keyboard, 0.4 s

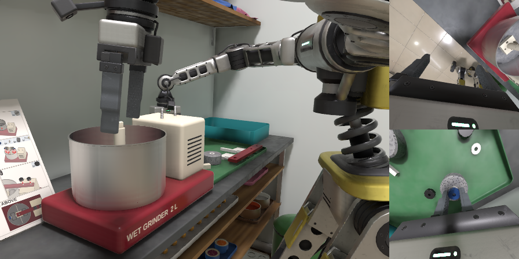R -107 261 1131, 0 100 0, -84 0 -55, 26. L -99 68 422, -10 100 0, 4 0 100, 110. Base. Camera 348, 0 20 98, 100 -3 0

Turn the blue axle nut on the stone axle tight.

R> e51 x26
